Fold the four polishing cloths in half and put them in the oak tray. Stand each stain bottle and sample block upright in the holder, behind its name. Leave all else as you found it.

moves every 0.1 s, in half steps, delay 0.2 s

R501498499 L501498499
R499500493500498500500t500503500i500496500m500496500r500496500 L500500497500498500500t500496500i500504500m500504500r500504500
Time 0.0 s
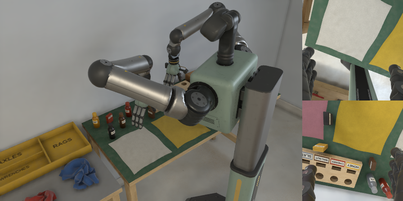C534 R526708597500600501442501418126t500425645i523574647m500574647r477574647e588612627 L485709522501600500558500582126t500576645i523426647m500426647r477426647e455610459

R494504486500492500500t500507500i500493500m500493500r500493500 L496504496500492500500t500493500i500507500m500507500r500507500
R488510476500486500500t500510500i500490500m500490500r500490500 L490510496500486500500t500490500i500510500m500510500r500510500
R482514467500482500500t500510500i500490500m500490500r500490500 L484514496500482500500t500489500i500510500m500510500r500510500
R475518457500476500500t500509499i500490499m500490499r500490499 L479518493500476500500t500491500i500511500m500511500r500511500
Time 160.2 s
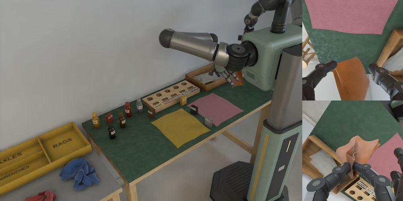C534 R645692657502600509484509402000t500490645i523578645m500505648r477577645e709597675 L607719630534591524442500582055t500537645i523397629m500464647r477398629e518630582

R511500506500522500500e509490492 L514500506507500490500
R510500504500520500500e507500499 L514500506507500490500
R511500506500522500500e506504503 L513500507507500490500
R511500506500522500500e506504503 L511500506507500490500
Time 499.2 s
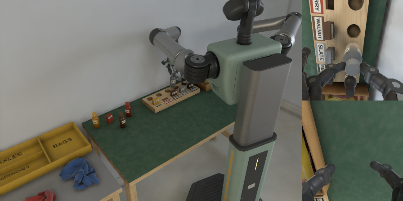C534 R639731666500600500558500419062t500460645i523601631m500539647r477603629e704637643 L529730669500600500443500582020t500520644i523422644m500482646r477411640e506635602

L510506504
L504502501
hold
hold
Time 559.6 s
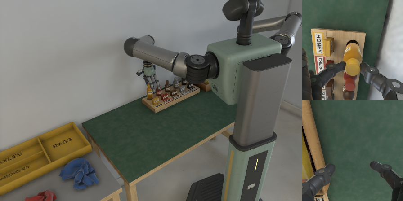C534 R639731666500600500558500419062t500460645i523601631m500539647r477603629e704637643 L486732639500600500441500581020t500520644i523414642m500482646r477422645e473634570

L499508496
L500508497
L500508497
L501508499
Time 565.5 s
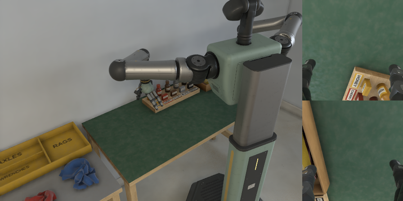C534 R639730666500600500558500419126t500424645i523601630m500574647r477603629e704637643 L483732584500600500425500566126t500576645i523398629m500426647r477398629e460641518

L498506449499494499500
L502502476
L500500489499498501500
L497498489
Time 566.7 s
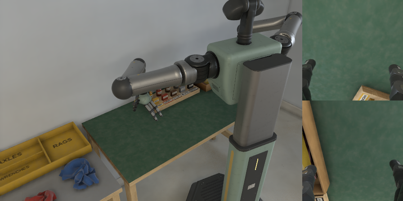C534 R639731666500600500558500419126t500424645i523601630m500574647r477603629e704636643 L480734563500600500419500558126t500576645i523398629m500426647r477398629e466648494

hold
hold
hold
L501498499
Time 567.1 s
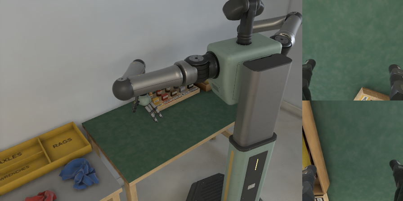C534 R639730666500600500558500419126t500424645i523601630m500574647r477603629e704636643 L479735561500600500418500558126t500576645i523398629m500426647r477398629e467647492

hold
L500498497
hold
L500500500
hold
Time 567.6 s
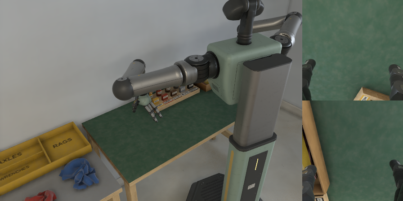C534 R639730666500600500558500419126t500424645i523601630m500574647r477603629e704636643 L479735561500600500418500558126t500576645i523398629m500426647r477398629e467647492

hold
hold
hold
hold
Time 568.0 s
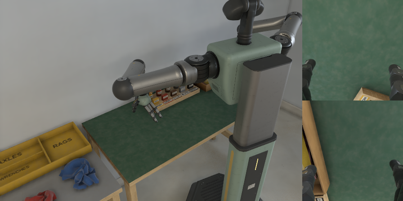C534 R639731666500600500558500419126t500424645i523601630m500574647r477603629e704636643 L479735561500600500418500558126t500576645i523398629m500426647r477398629e467647492

hold
hold
hold
hold
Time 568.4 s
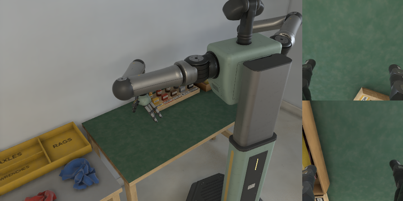C534 R639730666500600500558500419126t500424645i523601630m500574647r477603629e704636643 L479735561500600500418500558126t500576645i523398629m500426647r477398629e467647492

hold
hold
hold
hold
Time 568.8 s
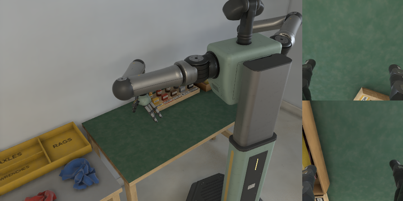C534 R639731666500600500558500419126t500424645i523601630m500574647r477603629e704636643 L479735561500600500418500558126t500576645i523398629m500426647r477398629e467647492

done
